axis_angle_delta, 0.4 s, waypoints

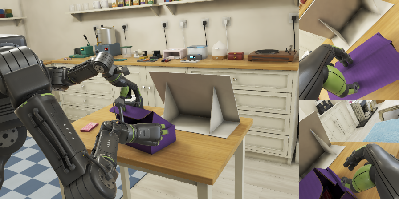R 490 -150 917, 72 56 -41, 61 -79 0, 22, tips 15 28 124, 24 65 126, 7 65 126, -10 40 66, -22 39 60. L 496 14 971, -4 -1 -100, -99 -13 5, 47, tips 15 -16 124, 24 -78 125, 7 -78 125, -10 -40 66, -21 -39 59. Base. Camera -116 -925 1335, 58 76 -29, 78 -62 -8

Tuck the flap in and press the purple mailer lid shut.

right position: 1.7 0.2 0.9; rotation: -0.61 0.31 0.73 13.0; gripper: 2.1; thumb: 0.0 0.0 0.0; index: 0.0 0.0 0.0; middle: 0.0 0.0 0.0; ring: 0.0 0.0 0.0; little: 0.0 0.0 0.0
left position: 0.0 0.0 0.0; thumb: 0.0 -0.1 0.0; index: 0.0 0.0 0.0; middle: 0.0 0.1 0.0; ring: 0.0 0.0 0.0; little: 0.0 0.0 0.0
base: 0.0 0.0 0.0
